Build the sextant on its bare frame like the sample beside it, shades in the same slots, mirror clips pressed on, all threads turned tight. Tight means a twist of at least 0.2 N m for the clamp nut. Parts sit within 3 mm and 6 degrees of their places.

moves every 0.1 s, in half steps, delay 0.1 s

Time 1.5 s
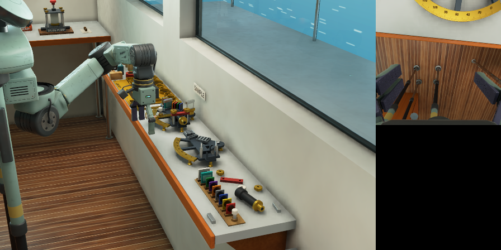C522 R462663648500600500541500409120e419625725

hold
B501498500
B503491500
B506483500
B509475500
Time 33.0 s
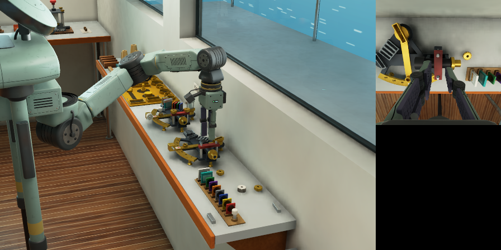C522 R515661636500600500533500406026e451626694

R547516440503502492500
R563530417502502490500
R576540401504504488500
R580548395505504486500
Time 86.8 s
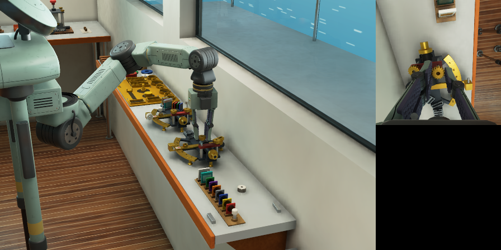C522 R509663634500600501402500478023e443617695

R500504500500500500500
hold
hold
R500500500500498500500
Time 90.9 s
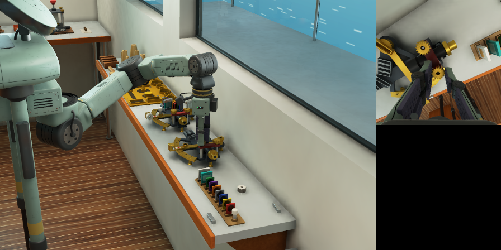C522 R509667634500600500475500403024e450631698

R500498500500386500500
R500498500500378500500
R500500500498376499500
R500500500498378499500e488482499
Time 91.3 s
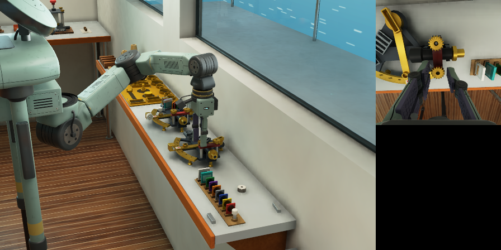C522 R509667634500600501539501408031e447624697

R500500500500376500500e497496501
R502500501500374500500e500500500
R500500500500378500500e502504501
R500500500500378500500e499498502
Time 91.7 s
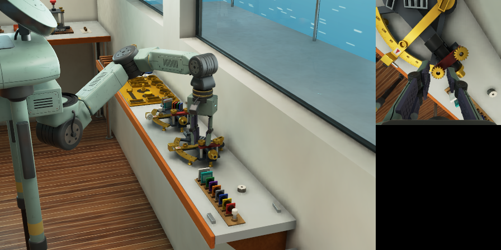C522 R509667634500600500596500473031e445622696

R500500500500376500500e502504501
R500500500500374500500e499502502
R500502500500378500500e500502500
R500500500500376500500e502502501
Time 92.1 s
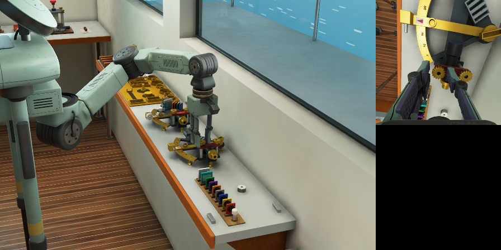C522 R509667634500600500582500558031e445622696

R500500500500378500500e500498500
R500500500500376500500e502504501
R500500500500376500500e497494498
R500500500500376500500e500500500
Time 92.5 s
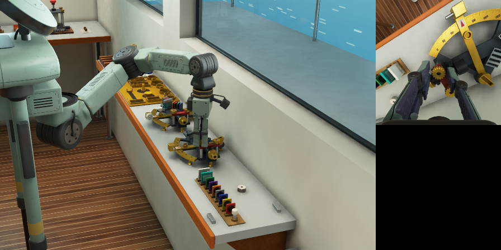C522 R509667634500600500506500600031e445622697

R500500500501378498500e498496499
R500500500500376500500e502502501
R500500500500378500500e500502500
R500500500500378500500e501498498
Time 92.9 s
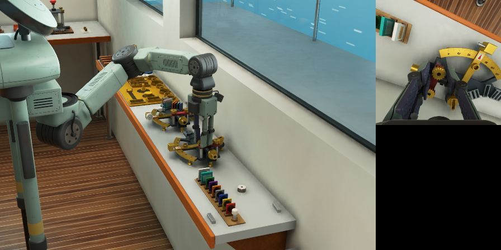C522 R509667634500600500425500566031e445622696

R500500500500376500500e498496499
R500500500500382500500e498496499
R500500500500428500500
R500500500500472500500
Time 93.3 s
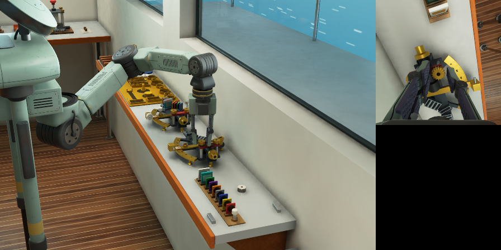C522 R509667634500600500401500486031e445621696

hold
hold
R500500500500550500484
R500500500500600500500e522542508
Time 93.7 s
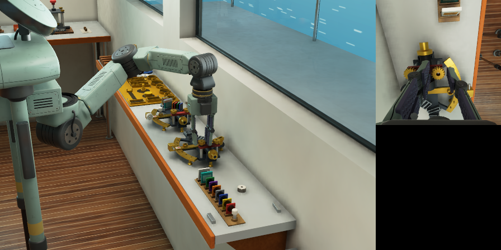C522 R509667634500600500404500473031e445621696

R500500500500622500500
R500502500500624500500
R500502500500622500500e512522501
R500502500500626500500e507514500
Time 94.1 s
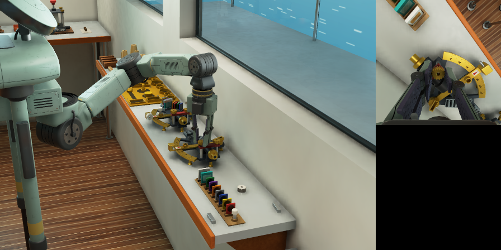C522 R509667634500600500413500549024e448629698

R501502498500624500500e500500500
R501502498500622500500e501500498
R501502498500622500500e498496499
R501502498500624500500e503502499
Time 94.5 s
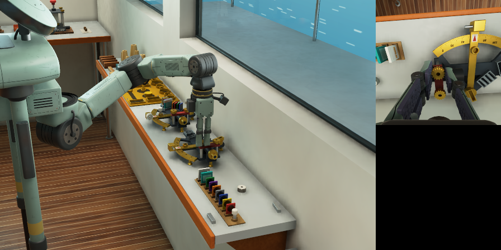C522 R509667634500600500485500599023e449630698

R501502498500622500500e500498500
R501502498500622500500e503504499
R501502498500624500500e498498499
R499502497500624500500e500500500
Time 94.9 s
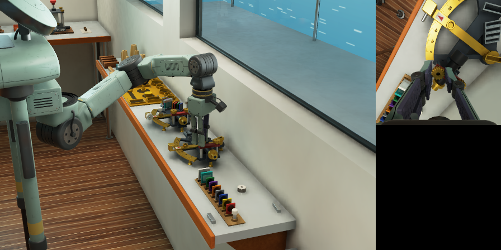C522 R509667635500600500568500574023e449631698

R499502497500626500500e498494499
R499502497499624502500e503504499
R499502497499624502500e500500500
R499502497499622502500e503504499
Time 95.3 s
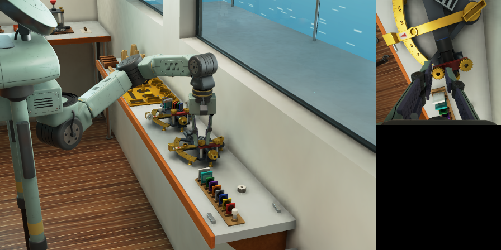C522 R509667635500600500600500493023e449630698

R499502497500624500500e498494499
R499502497500624500500e503504499
R499502497500624500500e500498500
R498502499499622502500e503504499
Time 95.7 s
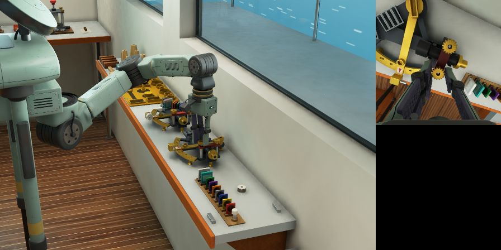C522 R509667634500600500556500417023e449630698

R498502499500624500500e503504499
R498502499502608501510e498496499
R498502499500526500508
R498502499500436500500
